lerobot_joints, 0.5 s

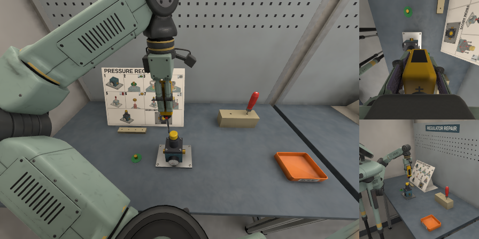R joints -47 115 52 106 52 114 34, 564 -91 261, 0 0 -100, 94 -35 0, 41. Torso joints 598. Base. Camera 235 -27 484, 70 -24 -67, -32 -95 0
{"j1.pos": -47.0, "j2.pos": 114.9, "j3.pos": 52.1, "j4.pos": 106.3, "j5.pos": 52.0, "j6.pos": 114.4, "j7.pos": 33.8, "grip.pos": 34, "t1.pos": 597.5, "forward.pos": 0.0, "left.pos": 0.0, "turn_left.pos": 0.0}

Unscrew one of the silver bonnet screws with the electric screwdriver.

{"j1.pos": -48.9, "j2.pos": 114.0, "j3.pos": 50.8, "j4.pos": 109.2, "j5.pos": 51.1, "j6.pos": 114.2, "j7.pos": 32.7, "grip.pos": 27, "t1.pos": 597.6, "forward.pos": -0.1, "left.pos": 0.1, "turn_left.pos": 0.0}
